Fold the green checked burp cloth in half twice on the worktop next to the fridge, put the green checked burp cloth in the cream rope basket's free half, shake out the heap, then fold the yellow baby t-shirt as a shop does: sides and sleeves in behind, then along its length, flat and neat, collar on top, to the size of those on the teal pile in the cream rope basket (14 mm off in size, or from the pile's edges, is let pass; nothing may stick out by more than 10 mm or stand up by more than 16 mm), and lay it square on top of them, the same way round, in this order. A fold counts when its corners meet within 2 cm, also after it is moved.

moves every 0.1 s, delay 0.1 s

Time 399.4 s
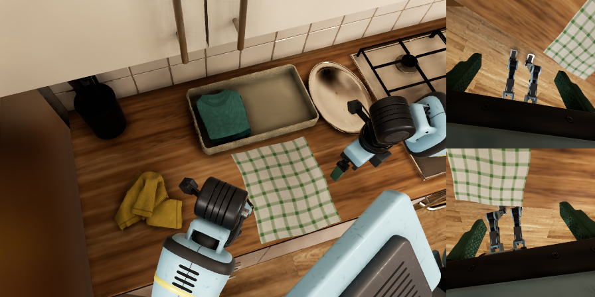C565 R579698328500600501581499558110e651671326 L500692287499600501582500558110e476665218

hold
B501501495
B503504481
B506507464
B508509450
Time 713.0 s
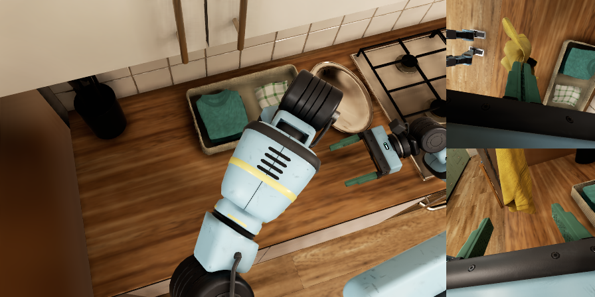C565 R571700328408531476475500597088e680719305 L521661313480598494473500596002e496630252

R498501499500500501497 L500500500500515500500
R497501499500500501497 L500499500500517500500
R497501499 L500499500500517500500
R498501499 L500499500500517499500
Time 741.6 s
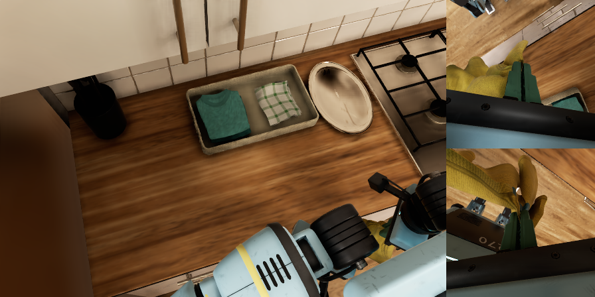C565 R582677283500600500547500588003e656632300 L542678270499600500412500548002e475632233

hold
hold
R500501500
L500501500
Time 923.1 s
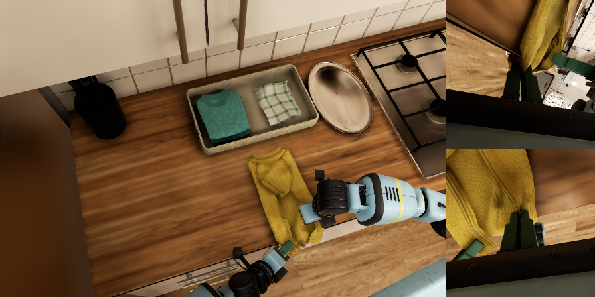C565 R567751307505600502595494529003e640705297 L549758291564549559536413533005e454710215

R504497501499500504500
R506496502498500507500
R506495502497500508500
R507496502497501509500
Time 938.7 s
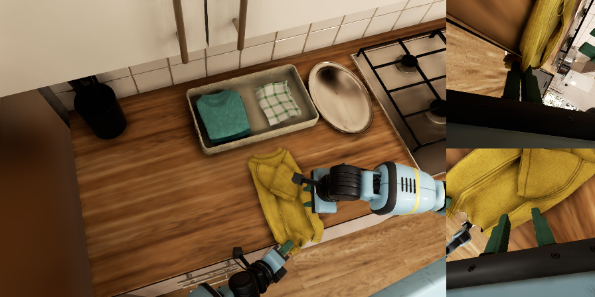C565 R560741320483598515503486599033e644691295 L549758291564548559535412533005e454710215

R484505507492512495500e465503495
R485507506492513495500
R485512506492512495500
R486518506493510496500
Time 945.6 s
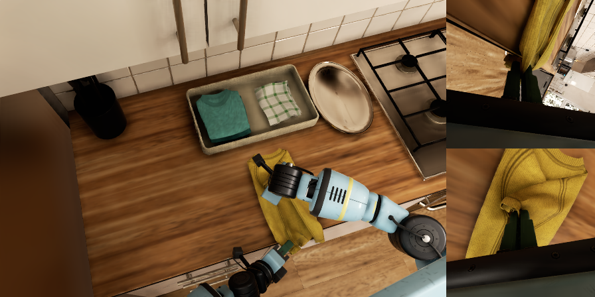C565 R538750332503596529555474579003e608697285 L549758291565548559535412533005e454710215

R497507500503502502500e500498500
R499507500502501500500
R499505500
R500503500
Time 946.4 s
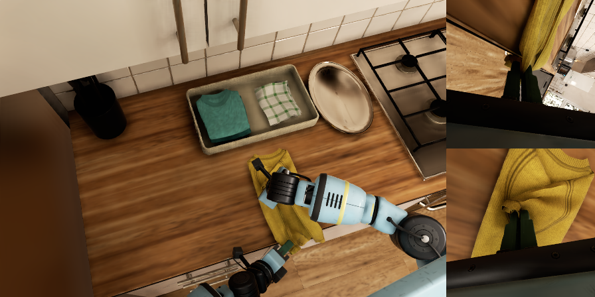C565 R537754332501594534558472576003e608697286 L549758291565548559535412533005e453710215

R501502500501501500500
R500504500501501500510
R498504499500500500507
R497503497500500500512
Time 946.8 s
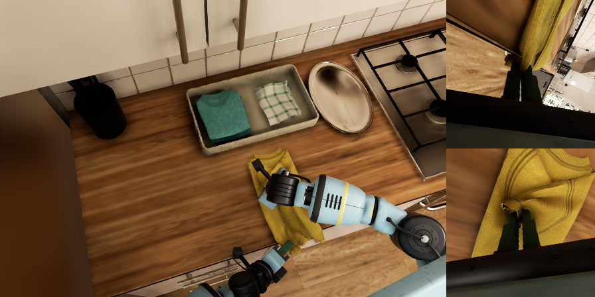C565 R537755332501594535559471576012e608697286 L549758291565548559535412533005e453710215

R497501496
R497500495500500500514
R496499495
R496498495
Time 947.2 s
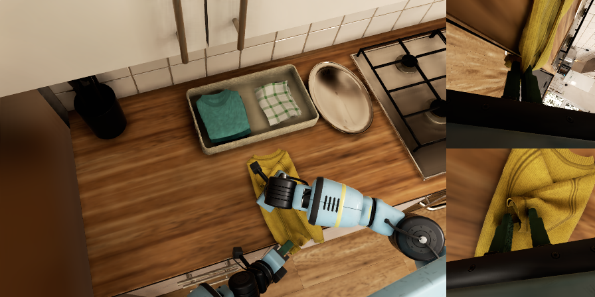C565 R535756330501594535559471576024e607697285 L549758291565548559535412533005e453710215

R496495495
R496493494
R496489494
R497487494
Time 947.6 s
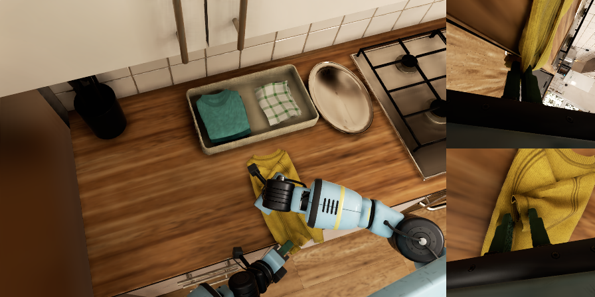C565 R534753328501594535559471576024e606696284 L549758291565548559535412533005e453710215

R499491496
hold
hold
hold
hold
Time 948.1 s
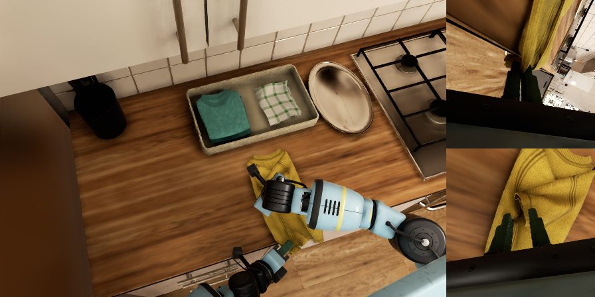C565 R533750327501594535559471576024e606695284 L549758291565548559535412533005e453710215

R505495500498498500500
R510490499495496501504
R516486498492494502500
R521485497491492502503
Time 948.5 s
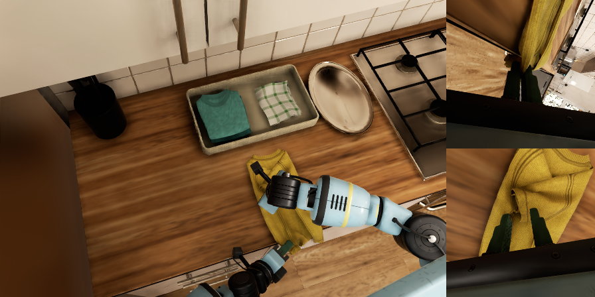C565 R536747326499595530556476579028e609693285 L549758291565548559535412533005e453710215

R523486497491492502500
R524490496492492502500e530492510
R525493495494492501500
R526494495495492500504
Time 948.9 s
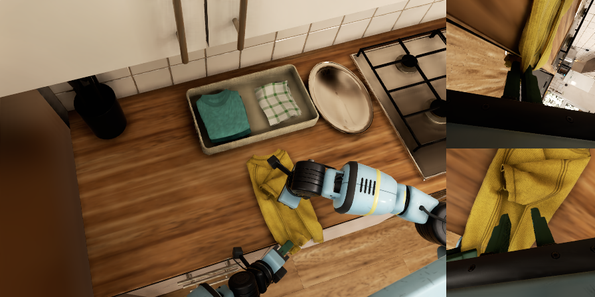C565 R546742325493598518546487588031e622690290 L549758291565548559535412533005e453710215

R526496494495492500500
R527496494495492500500
R528497493496492500500
R528497491496493500504
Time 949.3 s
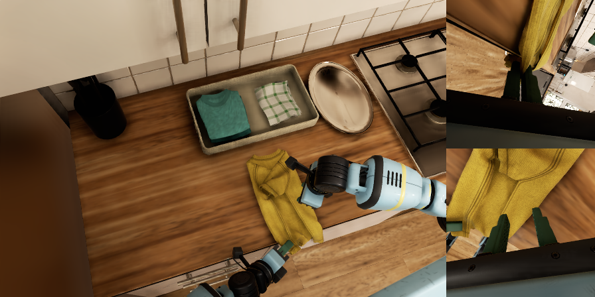C565 R558740322491599510534493594035e635689293 L549758291565548559535412533005e454710215

R526498491496494500500
R522499493496494500500e524498500
R517500495497495500500
R512500496498497500500
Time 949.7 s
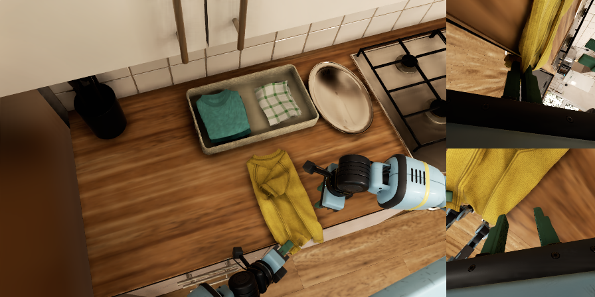C565 R569739319490599504525499597039e647689295 L549758291565548559535412533005e454710215

R506500497
hold
hold
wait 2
R495499503500496501500
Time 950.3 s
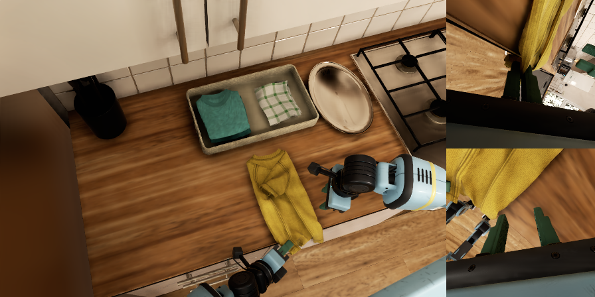C565 R571739318490599503523500597039e651689295 L549758291565548559535412533005e454710215

R490498506500492502500
R484498508500489503500
R479499510500487503500
R477499511500486504500
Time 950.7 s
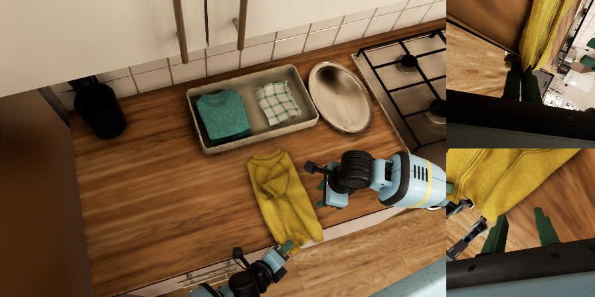C565 R568738320488599502515500599039e647691295 L549758291565548559535412533005e454710215

R476498511500486504503
R476499510500486504500
R474500510501486504500
R474501511501486503500
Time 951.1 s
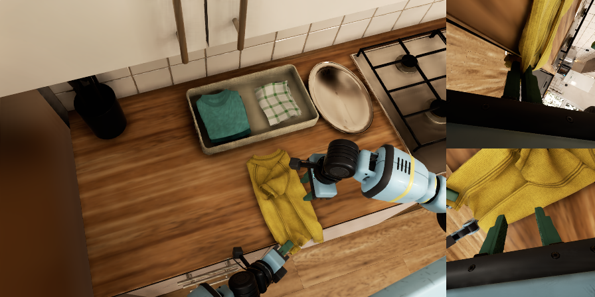C565 R557737325482598497491501600042e637694295 L549758291564548559535412533005e454710215

R473501511500486502500
R473503510500488502500
R474506510500490502500
R477507510500490502500
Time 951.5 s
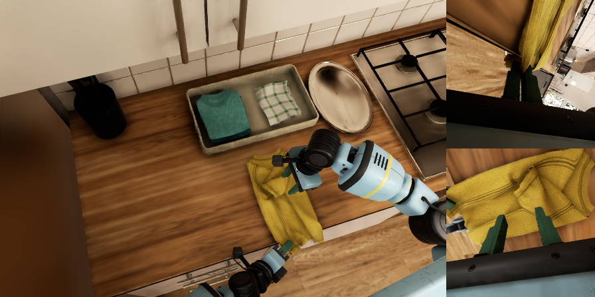C565 R545738329479598493471501596042e620697291 L549758291565548559535412533005e454710215

R482508507501491501500
R490506503501495500500
hold
hold
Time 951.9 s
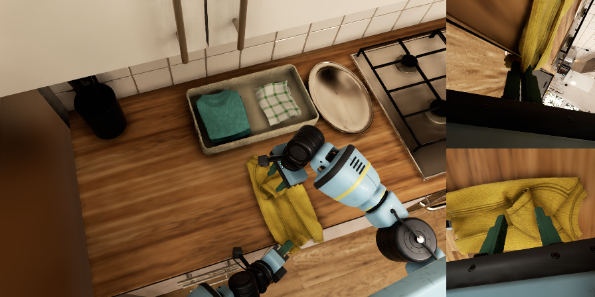C565 R537742332479597490459500591042e602700282 L549758291565548559535412533005e454710215

R501500501
R500500501500500500500
hold
hold
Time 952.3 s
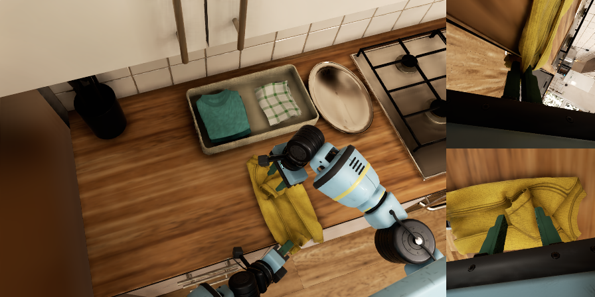C565 R537742332479597490459500591042e601700282 L549758291565548559535412533005e454710215

hold
R501500499 L501500499 B501500500
R502500497 L502500498 B503501500
R503501496 L503500496 B505502500
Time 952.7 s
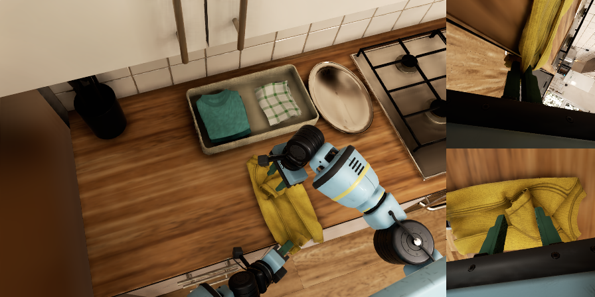C565 R537741332479597490459500591042e602700283 L549758291565548559535412533005e453710215

R504501495 L504500494 B507502500
R505500492 L505500492 B509503500
R507500491e524496512 L507500491 B511504500
R507500490e523495509 L508500490 B512504500
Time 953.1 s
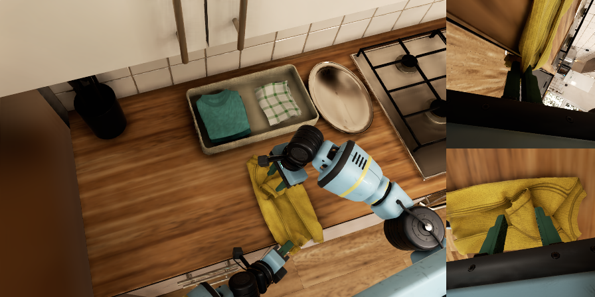C565 R537741332479597491459500591042e610700291 L549758291564548559535412533005e451712217

R507500490 L507501491 B512504500
R507501490 L507500491 B511504500
R506500491 L506500491 B510503500
R505500492 L505500492 B508503500
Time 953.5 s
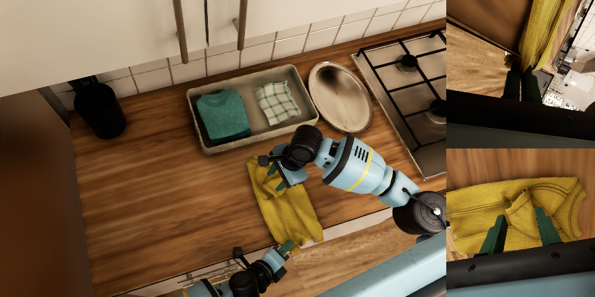C565 R537742332479597491459500591042e615698299 L549758291565548559535412533005e448715221

R504500495 L504500495 B506502500
R502500496 L503500496 B504501500
hold
hold
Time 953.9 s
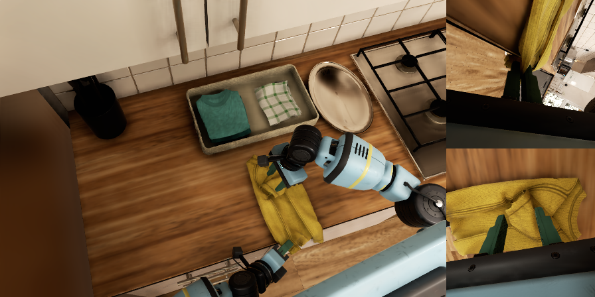C565 R537742332479597491459500591042e617698303 L549758291565548559535412533005e446717223

hold
R500500500
hold
hold
hold
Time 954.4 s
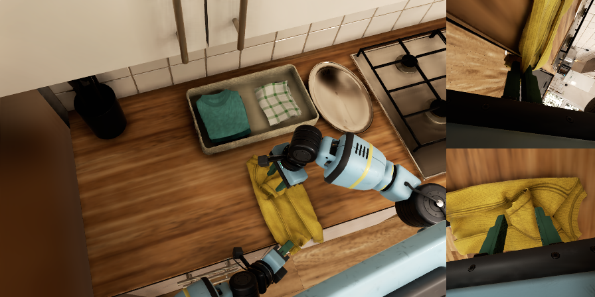C565 R537742332479597491459500591042e617698303 L549758291565548559535412533005e446717223

R498503501500499501500
R496507502499497502497
R494511503498496503500
R493513503498495504500
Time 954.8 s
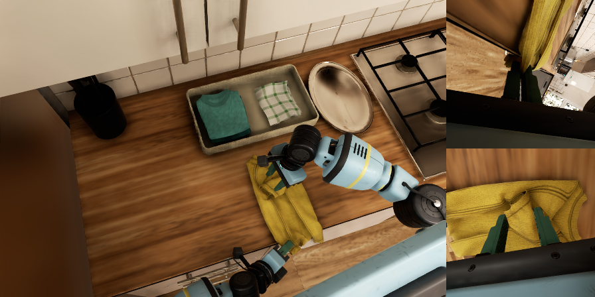C565 R536744333477597489457500590039e617700303 L549758291565548559535412533005e446717223

R493515502498495504500
R495515501499496503500
R496514501
R498512501500499501500
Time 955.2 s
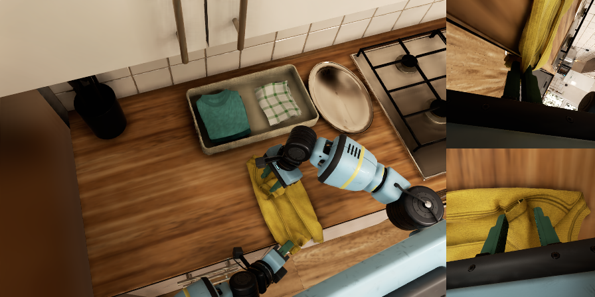C565 R534750333473595485451500587039e615705303 L549758291565548559535412533005e446717223

R499510500
R500507500
R499503500
hold
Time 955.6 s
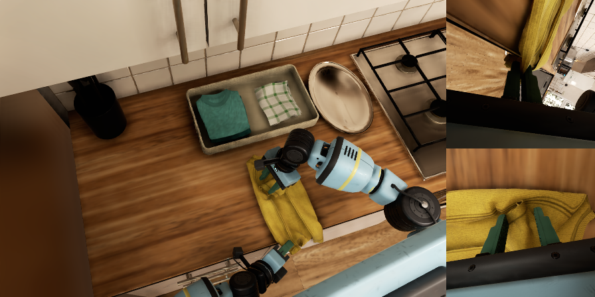C565 R533754334473595485450500587039e614707303 L549758291565548559535412533005e446717223

R500500500
hold
R500500500500500500493
R500500500
R500500500500500499493
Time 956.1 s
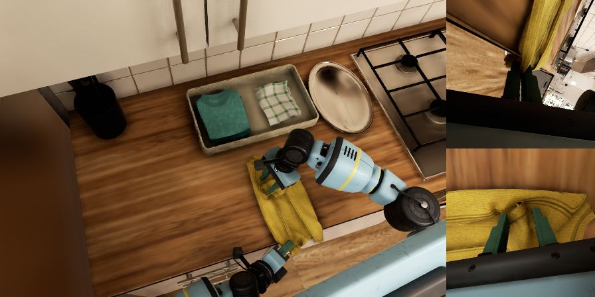C565 R533754334473595485450500587036e614708303 L549758291565548559535412533005e446717223

R501500500500500499493
R500500500500500500493
hold
hold
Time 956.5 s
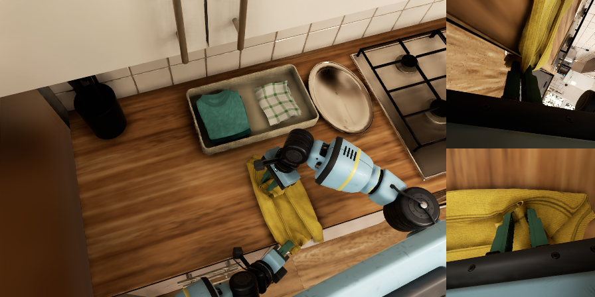C565 R533754334473595485450500587022e614707303 L549758291565548559535412533005e446717223

hold
R500500500500500500493
hold
R500500500500500500497
hold
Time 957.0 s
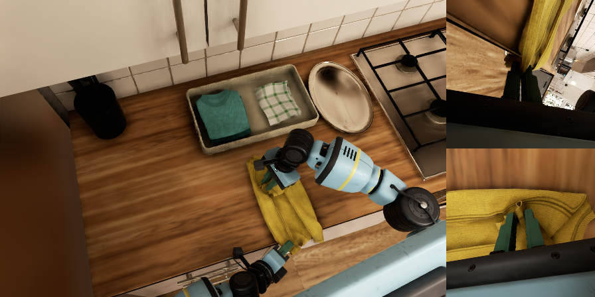C565 R533754334473595485450500587012e614707303 L549758291565548559535412533005e446717223

R500500500500500500497
hold
R500500500500500500497
hold
